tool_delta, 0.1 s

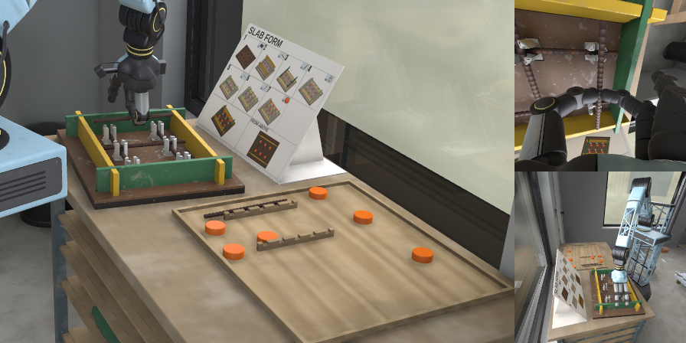R -253 677 1907, -10 96 25, -38 -27 88, 1, tips 0 -15 159, 30 95 176, 0 10 161, -30 95 176. Camera 1556, 2 39 92, 100 -6 0

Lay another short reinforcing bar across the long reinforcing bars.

R501497507500499500499t500521484i500500500m500466471r500500500
